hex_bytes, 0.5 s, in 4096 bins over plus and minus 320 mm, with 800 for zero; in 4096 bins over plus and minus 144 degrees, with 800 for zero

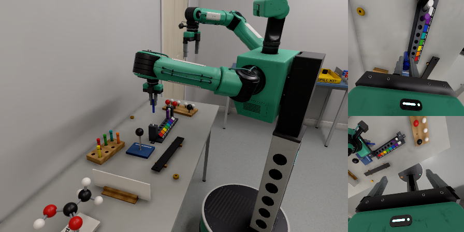R 106 246 1308, 0 100 0, 60 0 80, 110. L -115 527 1211, 0 100 -1, 95 0 -32, 16. Base. Camera 722, 1 45 89, 100 -2 0

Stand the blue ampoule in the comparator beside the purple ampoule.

801808801800800800000A229058FE8088027F9E4E800800800
